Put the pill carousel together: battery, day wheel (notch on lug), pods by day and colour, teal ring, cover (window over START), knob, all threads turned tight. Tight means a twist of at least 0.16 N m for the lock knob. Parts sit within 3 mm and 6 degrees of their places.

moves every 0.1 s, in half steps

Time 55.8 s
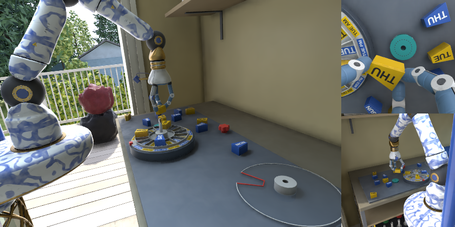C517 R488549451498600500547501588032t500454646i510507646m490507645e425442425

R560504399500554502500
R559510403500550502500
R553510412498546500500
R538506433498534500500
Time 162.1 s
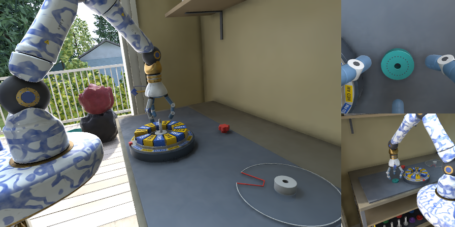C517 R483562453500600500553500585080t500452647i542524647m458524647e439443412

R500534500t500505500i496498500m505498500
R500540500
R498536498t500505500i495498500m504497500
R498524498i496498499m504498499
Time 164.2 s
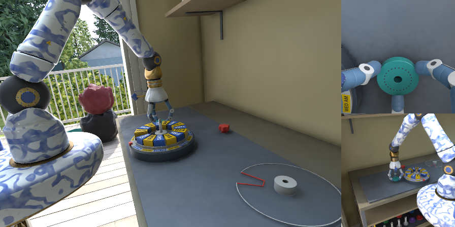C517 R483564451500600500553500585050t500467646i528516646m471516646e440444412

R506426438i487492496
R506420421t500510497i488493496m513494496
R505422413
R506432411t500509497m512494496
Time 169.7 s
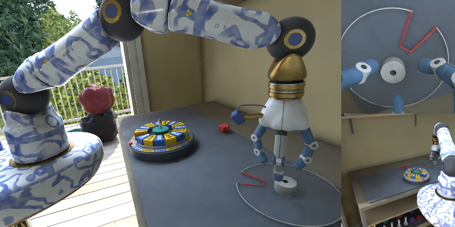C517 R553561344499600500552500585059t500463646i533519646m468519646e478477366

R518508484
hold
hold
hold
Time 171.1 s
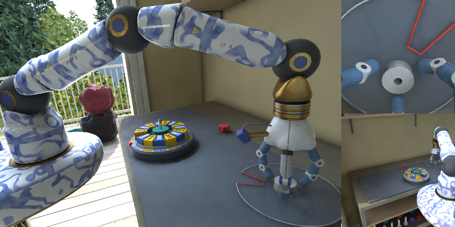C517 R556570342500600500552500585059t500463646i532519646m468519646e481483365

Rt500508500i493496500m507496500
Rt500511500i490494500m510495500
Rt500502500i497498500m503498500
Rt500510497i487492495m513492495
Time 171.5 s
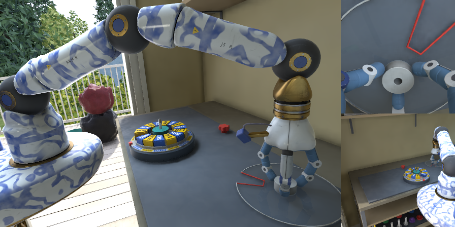C517 R556570342500600500552500585042t500471646i525514646m475515646e481483365

Rt500499500i497498500m502498500
Rt500506499i492496498m507496498
Rt500515495i482490492m518490492
Rt500524489i472484483m528484483
Rt500522490i473485484m527485485
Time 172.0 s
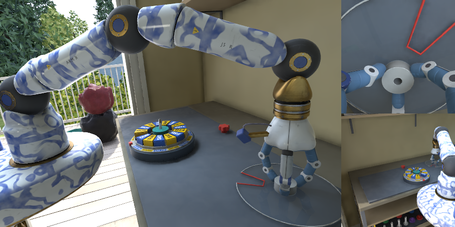C517 R556570342500600500552500585036t500474646i522513646m478513645e481483365

R500498500t500520491i476486486m524486486
R500494500t500518492i477486487m523486487
R498490502m522487488
R489482512500496500500t500517492i478486488
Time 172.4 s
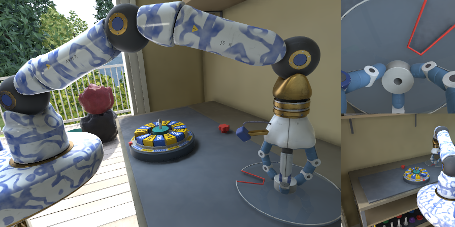C517 R555568342500600500552500585036t500474646i522513646m478513645e480483365

R476474525500492500500
R457466544500484500500i479487488m521487488
R437460562500478500500i478487488
R428456572500474502500t500518492i477486487m522487488
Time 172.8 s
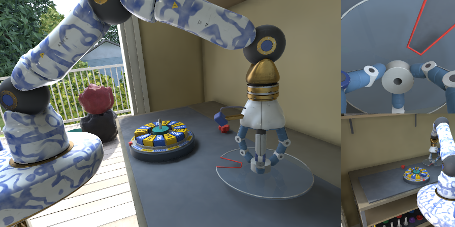C517 R544561353501600500540500592036t500473645i522513645m478513645e473467370

R425458575500472502500t500519492m523486487
R423460577502472502500
R423458577502472502500
R423458577500472502500
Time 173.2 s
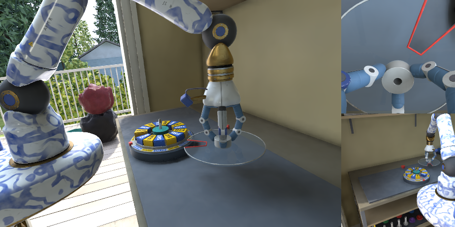C517 R527552370501600500519500598036t500474645i522513645m478513645e458450378

R425458577500472502500
R425458577502472502500
R425460575502472502500
R425466575500472502500
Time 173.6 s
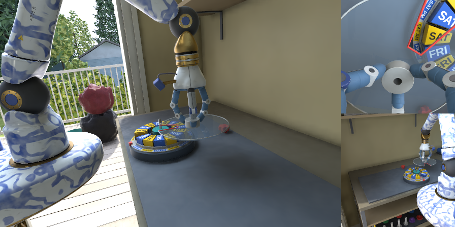C517 R510543386501600500498500600036t500474645i522513645m478513645e442439383

R423474577500472502500
R423484577502472502500
R427492576502472502500
R437500568500474502500
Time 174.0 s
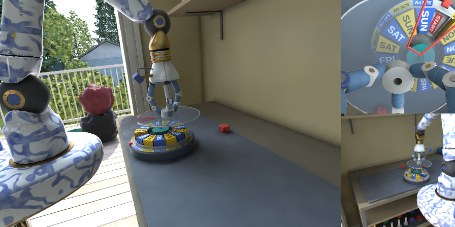C517 R493540403501600500476501597036t500474645i522513645m478513645e427433385

R449506552500480502500
R468510532502488502500
R486508515
hold
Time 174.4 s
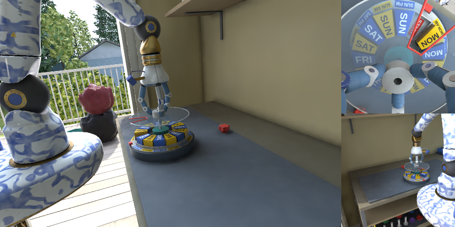C517 R487542409500600500469500595036t500474645i522513645m478513645e424432387

hold
R500500500
Rt500518492i478485487m523487488
hold
R500504500500496500500
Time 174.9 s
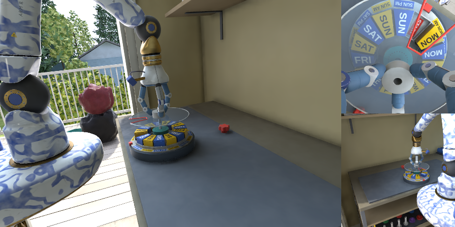C517 R487542409500600500469500595036t500473645i522513645m478513645e424432387

R500510500500494500500
R500514500
R500518500
R500526500
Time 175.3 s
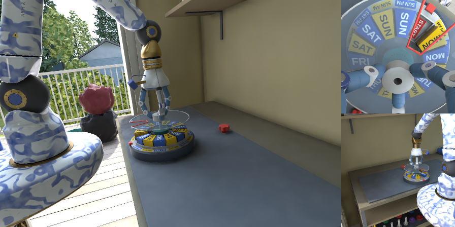C517 R487546409500600500467500594036t500473645i523512645m478513645e426433387

R500530500
R500526500
R500520500
R500512500
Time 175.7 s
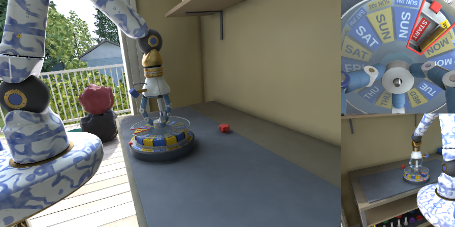C517 R487552409500600500467500594036t500473645i523512645m478513645e430434388

R500508500
Rt500519492i476486487m523486487
hold
hold
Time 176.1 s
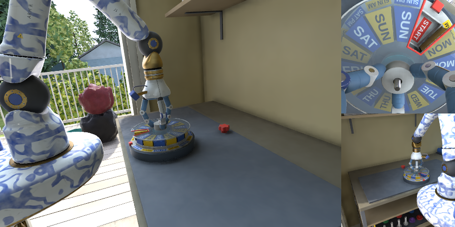C517 R487553409500600500467500594036t500474645i522513645m478513645e431434388

Rt500510497i488492495m512493495
Rt500499500i500499500m501500500
Ri501500500m499501500
Rt500499500i501501500m499501500
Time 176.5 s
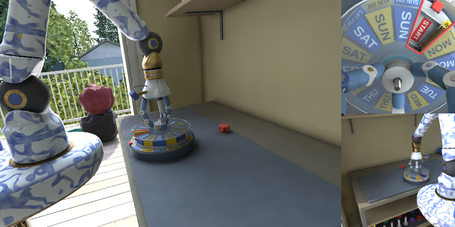C517 R487553409500600500467500594040t500471646i524514646m476514646e431434388

Rt500499500i501501500m499501500
Rt500498500i502501500m498501500
Rt500498499
Rt500499500i502502500m498501500
Rt500498500i502502500m497501500
Ri502502500m497501500
R500484500i502501500
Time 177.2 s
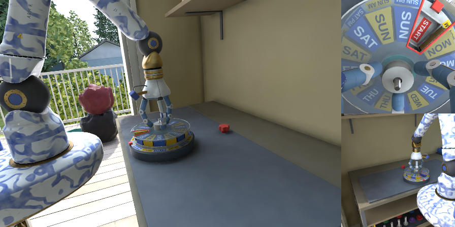C517 R487552409500600500467500594048t500468646i528516646m472516646e431434388

R500458500t500499501m499501501
R506448501498496500500
R519460506500492500500
R544478514500484500500
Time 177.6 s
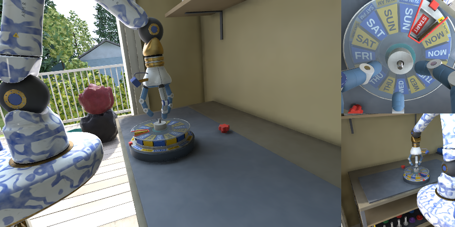C517 R490543410500600500462500593050t500467647i529517646m471517647e426433387

R569492520500472500500
R584504525500466500500
R590512527500464500500
R594522528500462500500
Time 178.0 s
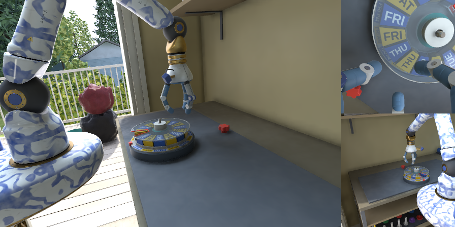C517 R509544416499600499439500580050t500467647i529517646m471517647e441439390

R597534526500460498500
R596546528502460498500
R596552528502462498500
R594552528500462498500
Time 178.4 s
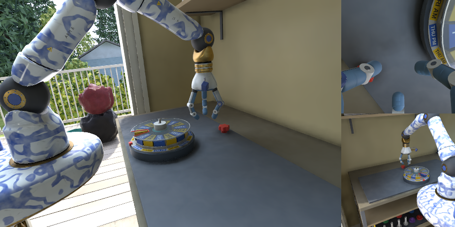C517 R530555422498600500419499558050t500467647i529517646m471517647e461453393

R592546527501464496500
R577534524501470496500
R552522516500478498500
R529512509500488498500
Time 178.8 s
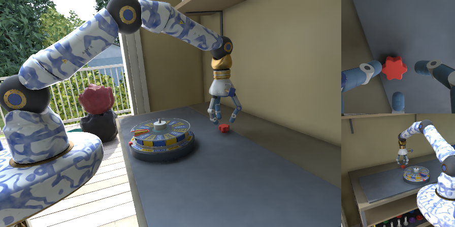C517 R544561427499600499409499540050t500467647i529517646m471517647e474470397

hold
hold
hold
R500514500
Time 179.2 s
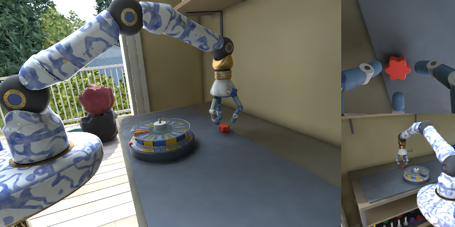C517 R545562427500600500408500540050t500467647i529517646m471517647e475471397

R500528500
R500532500
R502528500
R500518500
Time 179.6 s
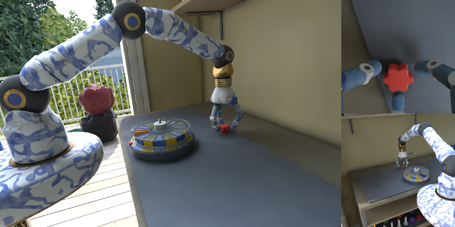C517 R545569427499600500408500540050t500467647i529517646m471517647e476474397

hold
R500498500
hold
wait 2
Rt500506500i496498501m505497500
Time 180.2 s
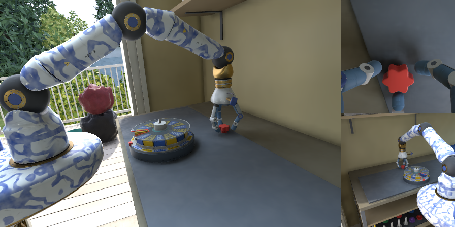C517 R545569427500600500408500540050t500467647i529517646m472516647e476474397

Rt500511500i491495501m509495500
Rt500504499i495497499m505497499
Rt500512495i485491493m516491493
Rt500520491i476486486m525485486
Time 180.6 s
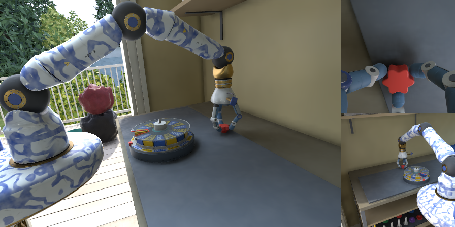C517 R545569427500600500408500540034t500475646i522512646m478512646e476474397

Rt500524488i472484483m529483482
R498496500t500523489
R494490499500498500500
R481480494500496500500i471485483
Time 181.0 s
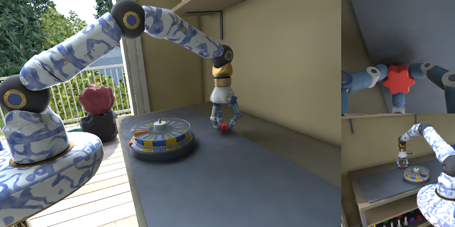C517 R545568427500600500408500539032t500477645i522512645m480513646e476473397

R459470489500492500500t500517493i478489489m521486488
R438456482500488500500t500515494i479490491m519487490
R423446476500486500500t500517493i478489490m521486489
R414442474500484502500t500519491i475488487m524485486
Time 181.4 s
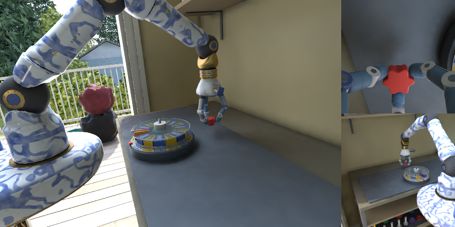C517 R530557422501600500405501530033t500476646i522512646m479512646e466458392

R412440474500484502500t500522489i473486484m527484483
R412440474500484502500i472485483m528483482
R412444474500484502500
R412454474500484502500
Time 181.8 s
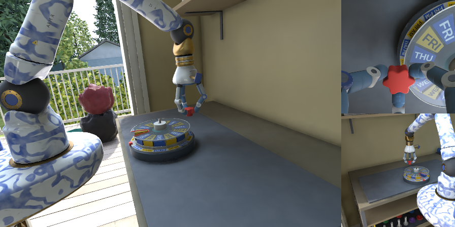C517 R511545416501600500402501518032t500477645i522512646m479512646e448442386

R412466474499484504500
R414478474499482504500
R417490475500484502500
R431496480500488502500
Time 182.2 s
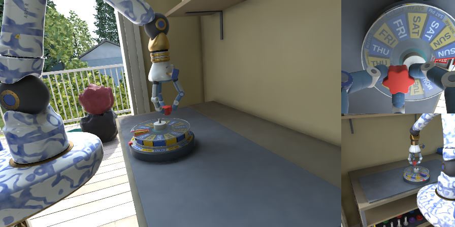C517 R492541411501600500400501506032t500477645i522512646m479512646e430434384

R454498487499490504500
R475500492
R490500498500498502500
hold
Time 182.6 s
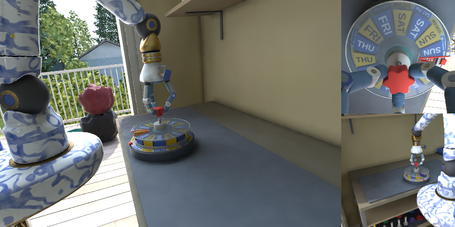C517 R487540409500600500400500503032t500477645i522512646m479512646e424432383

hold
R500500500
R500502500
R500508498500500502500
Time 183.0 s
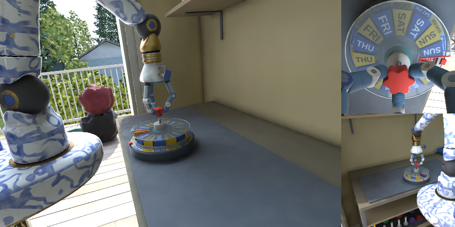C517 R487541409499600500400499503032t500477645i522512646m479512646e425432383

R502514498501500504500
R502514500t500522489i472486483m527482482
R500514500500500500500
R500512500
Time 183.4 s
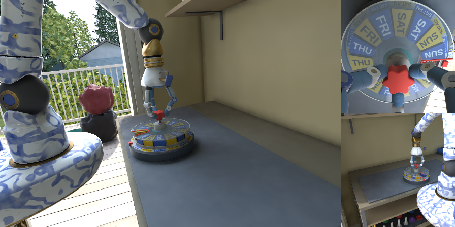C517 R487544409498600500400498502032t500476645i521512645m479512646e428433383

R500508500
R500506500
R500506500
hold
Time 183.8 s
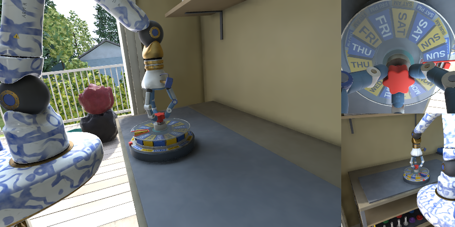C517 R488546409498600500400498502032t500476645i521512645m479512646e429433383

R500502500
hold
hold
R500502500500528500500
R500502500500558500500
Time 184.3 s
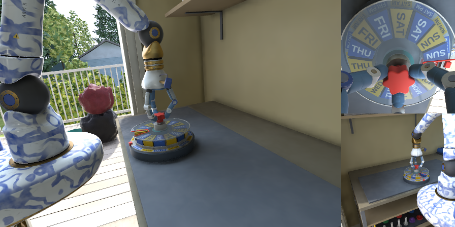C517 R488546409498600500401498511032t500477645i521512645m479512646e429433383

R498500500500582500500
R498500500500600500500
R498502500500606502500
R498502500502608502500
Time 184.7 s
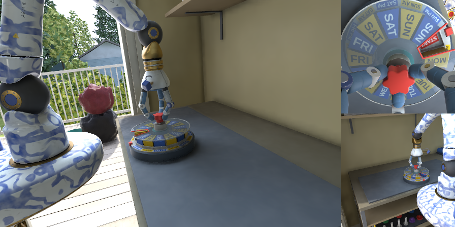C517 R487546409499600501425498566032t500477645i521512645m479512646e428433385

R498500500502608500500
R498500502500608500500
R498502502500606502500
R498502502502606502500i473485484m528482482
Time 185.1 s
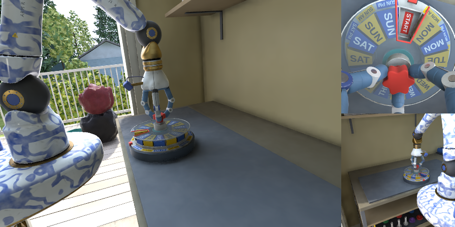C517 R487546409500600502508498600032t500477645i521512645m479512646e426433386

R498500502502608500500
R498500502500608500500
R498502502500608502500
R497502503502606502500
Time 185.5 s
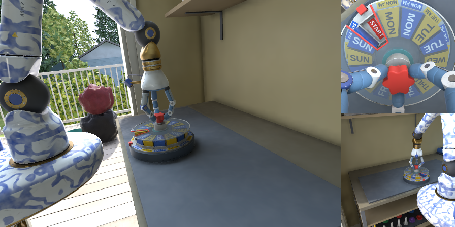C517 R487546409501600501579498561032t500477645i521512645m479512646e425433387

R497500503502606500500
R499500504500608500500
R499502504500608500500
R499502504502606500500
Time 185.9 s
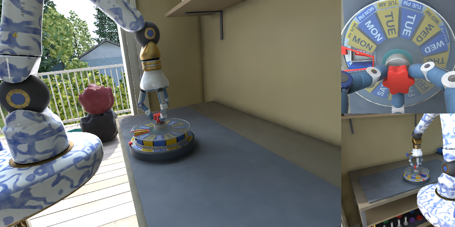C517 R487546409502600500599498484032t500477645i521512645m479512646e425433388

R499500504502608500500
R499500504500608500500
R500502502500606500500
R502502502500608500500
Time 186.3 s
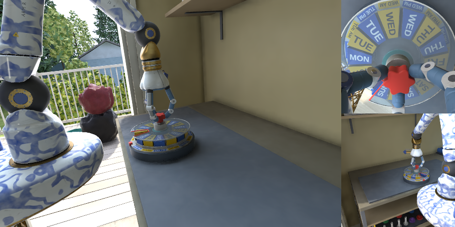C517 R487546409501600499555498416032t500477645i521512646m479513646e425433390

R502500502500608500500
R502500502500608500500
R502502502500606500500
R502502502502606500500
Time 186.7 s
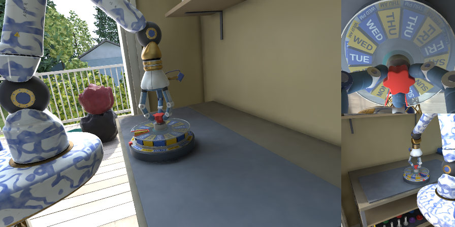C517 R487546409500600498486498401032t500477645i522512646m479513646e425433392

R500500502502608500500m527480482
R500500502500600500500
R500502502500560500500
R500500502500520500500
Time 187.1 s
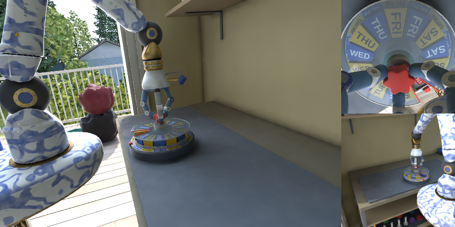C517 R487546409499600499420499439032t500477645i522512646m480513645e425433393

hold
hold
R500500500500500500500
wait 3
Ri471486484m526479482
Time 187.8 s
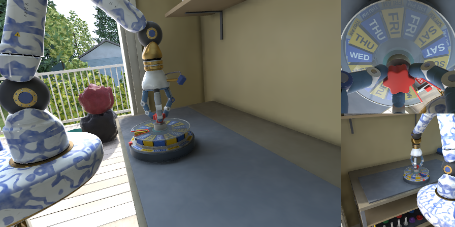C517 R487546409499600499419499441032t500477645i522512646m480512646e425433393

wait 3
Rt500521490i473487485m526482483
Rt500510496i486493494m513490493
Rt500499500i500500501m500499500
Ri501500500m499500500
Rt500499500i501501500m499500500
Rt500499500m499500500
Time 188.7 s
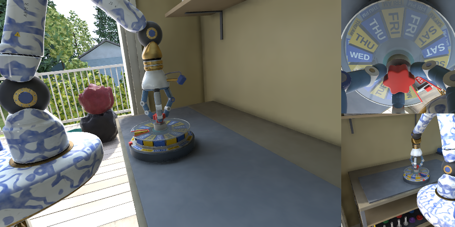C517 R487546409499600499419499441037t500474646i524513646m478513646e425433393

Rt500497500i502502500m498501500
Rt500494500i504503500m495503500
hold
Rt500497501
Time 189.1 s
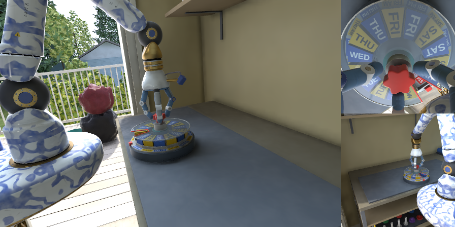C517 R487546409499600499419499441047t500469646i528516646m473516646e425433393

hold
R500500500500482500500
R500500500500454500500
R500500500500426500500
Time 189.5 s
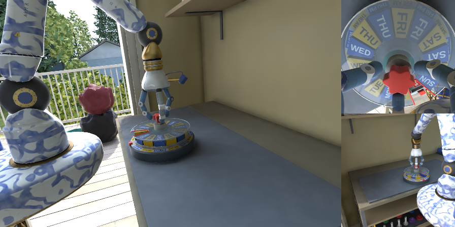C517 R487546409499600499436499423048t500468647i528516646m473516646e425433393

R498500500500404500500
R498500500500394500500
R500500500500392500500t500499500
R500500498498390500500
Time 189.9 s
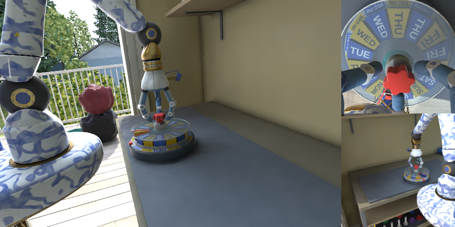C517 R487546409500600498512498401049t500468647i528516646m473516646e425433391

R500500500500390500500
R500500500500392500500
R500500498500390500500
R500498500500390500500
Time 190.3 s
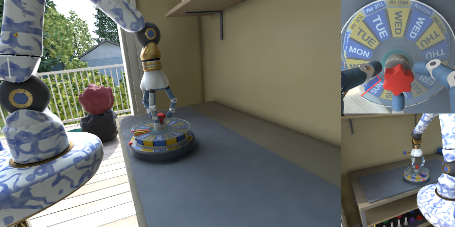C517 R487546409501600499582498443049t500467647i528516646m473516646e425433390

R500500500500390500500
R500500500500390500500
R500500500498392500500
R500500500498390500500
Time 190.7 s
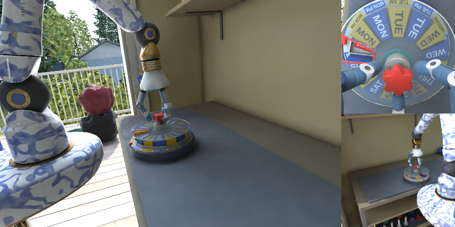C517 R487546409502600500597498524049t500467647i528516646m473516646e425433389

R500500500500390502500
R500500498500390502500
R500500500500390500500
R500498500500390500500
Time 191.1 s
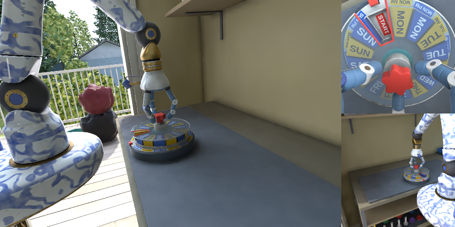C517 R487546409501600501555499583049t500467647i528516646m473516646e426433387

R500498500500392500500
R500500500498392500500
R500500500498390500500
R500500500500390502500
